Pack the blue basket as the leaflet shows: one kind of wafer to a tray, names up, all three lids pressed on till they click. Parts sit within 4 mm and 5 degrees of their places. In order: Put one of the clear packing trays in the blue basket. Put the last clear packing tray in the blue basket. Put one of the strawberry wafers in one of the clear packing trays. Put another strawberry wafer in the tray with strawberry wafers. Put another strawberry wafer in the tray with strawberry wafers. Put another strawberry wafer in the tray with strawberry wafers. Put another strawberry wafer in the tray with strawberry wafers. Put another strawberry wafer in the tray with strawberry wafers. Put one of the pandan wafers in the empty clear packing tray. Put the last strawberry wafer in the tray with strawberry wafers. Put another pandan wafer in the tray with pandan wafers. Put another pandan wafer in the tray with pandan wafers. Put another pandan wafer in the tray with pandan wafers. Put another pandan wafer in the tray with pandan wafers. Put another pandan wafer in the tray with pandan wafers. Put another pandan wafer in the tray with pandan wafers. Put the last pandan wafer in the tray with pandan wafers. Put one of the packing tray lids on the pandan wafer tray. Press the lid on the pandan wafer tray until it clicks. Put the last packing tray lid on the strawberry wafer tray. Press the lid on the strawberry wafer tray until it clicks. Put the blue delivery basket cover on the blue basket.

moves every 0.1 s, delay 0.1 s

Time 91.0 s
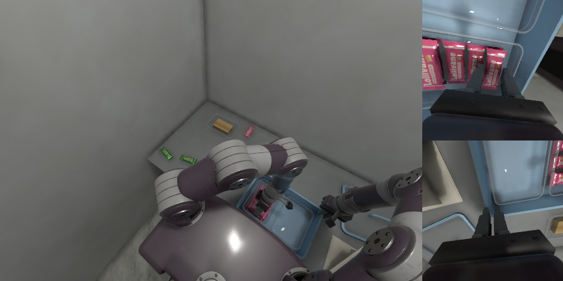C556 R619705286500600500422500562012e602582270 L555726293481595477440470425039e547604301

L499501500500500500503
hold
hold
L499499499
L498499498500500499496
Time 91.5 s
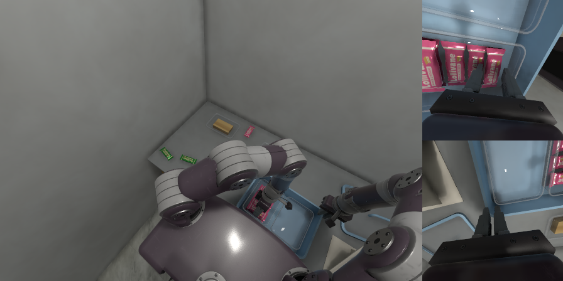C556 R619706286500600500422500562012e602582270 L555727293481595477440470425042e547605301

L497499498
L497499498
hold
hold
hold
L501487503
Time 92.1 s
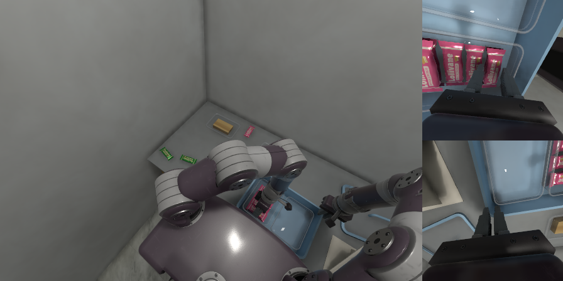C556 R619705286500600500422500562012e602582270 L554727293482596477440471426038e547604301

L504472507
L507461512500502500500
L508456519500506499518
L509464534500517495500
L508478547500528491500
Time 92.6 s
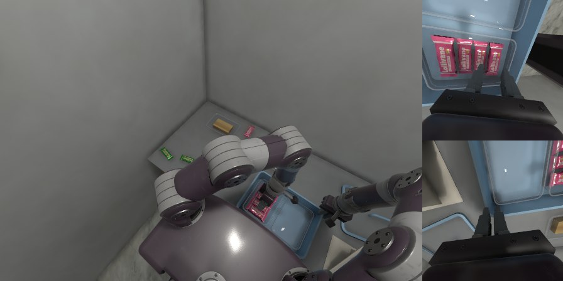C556 R619705286500600500422500562012e602582270 L558708303483596479430473434056e543589305

L507489555500534490500
L506496556501536490500
L506499557502538490500
L506499557502539491500
L505500556503539492500
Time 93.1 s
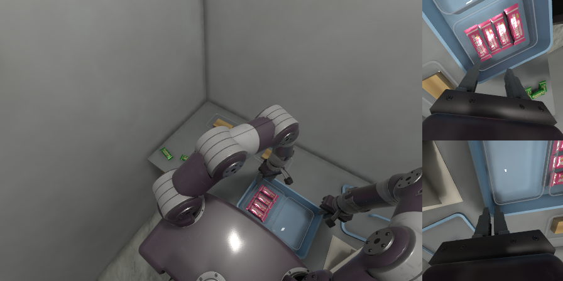C556 R619705286500600500422500562012e602582269 L563705332491599488401490494056e537590319

L505500557504539492500
L505499557505538493500
L505499554505537494500
L504499544505530495500
L503499532504521497500
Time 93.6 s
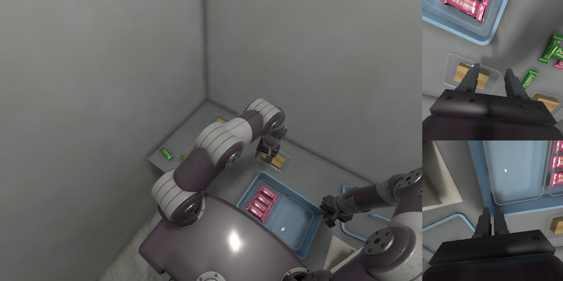C556 R619705285500600500422500562012e602582269 L566706359498600497416500554056e532596330

L501499517503512499500
hold
hold
hold
B503501501
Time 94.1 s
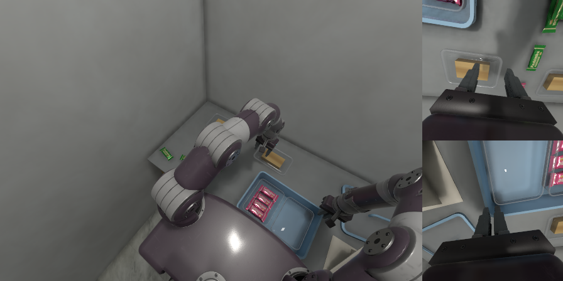C556 R619705285500600500422500562012e602582269 L566705365500600500425499566056e531598331

B511503505
B523507511
B535510516
B544513519
B549515522
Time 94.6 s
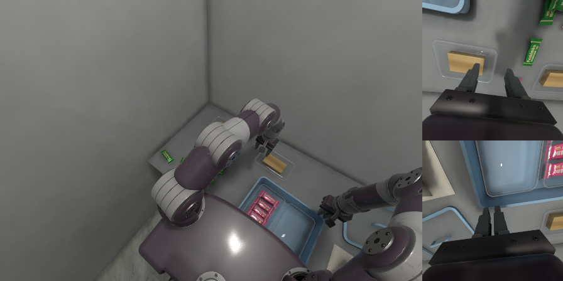C556 R619705287500600501422500562012e604582275 L567705366500600501425499566056e532598336

B551516524
B551515524
L498497497500500499500 B548514522
B541512519
B532510515
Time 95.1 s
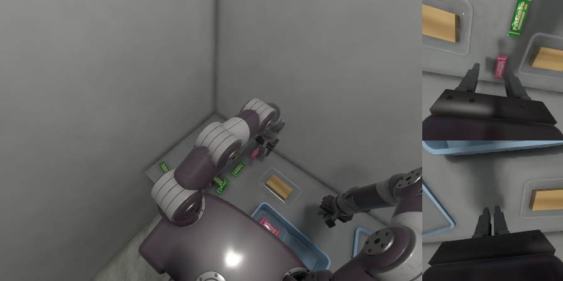C556 R619706285500600500422500562012e602582268 L566706365500600500425500566056e531598330

B521506509
B510503504
hold
hold
hold
